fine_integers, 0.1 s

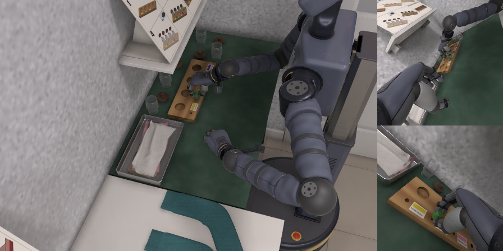R 493 -31 55, 17 -1 -99, 98 9 17, 11, tips 15 33 124, 23 59 125, 6 59 125, -10 43 56, -22 42 51. L 299 269 157, 21 -27 -94, -57 74 -35, 40, tips 15 -19 124, 21 -74 125, 4 -74 126, -13 -75 122, -28 -77 110. Base. Camera 67 1087 1372, 24 -57 -79, -94 -33 -5
49251,-3070,5500,20277,22153,1570,1090,1476,3299,12423,2345,5910,12495,612,5868,12519,-991,4299,5576,-2174,4181,5076,29931,26949,15674,-9614,28271,-5043,4010,1469,-1923,12442,2102,-7427,12505,359,-7440,12552,-1262,-7507,12175,-2750,-7671,10950,0,0,0

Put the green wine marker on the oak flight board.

49261,-3057,5199,20276,22152,1568,4,1574,4914,11916,2225,5282,12277,572,4973,12121,-1002,4324,5558,-2126,4143,5160,29931,26943,15678,-9613,28271,-5043,3996,1482,-1979,12442,2099,-7431,12503,362,-7445,12548,-1260,-7512,12171,-2737,-7641,10946,0,0,0
